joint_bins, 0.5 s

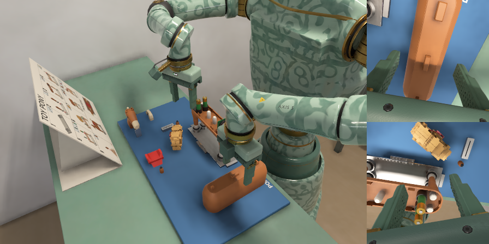R joints 97 25 -82 105 -131 120 17, 451 -68 177, -1 0 -100, 38 -92 0, 58. L joints 109 44 -111 116 116 -88 98, 441 187 105, 0 0 -100, -3 100 0, 74. Torso joints 284. Base. Camera 740 539 657, -32 -70 -64, -87 48 -8

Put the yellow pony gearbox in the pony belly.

126 123 109 101 135 100 48 134 128 128 128 128 128 128 128 172 128 128 128 128
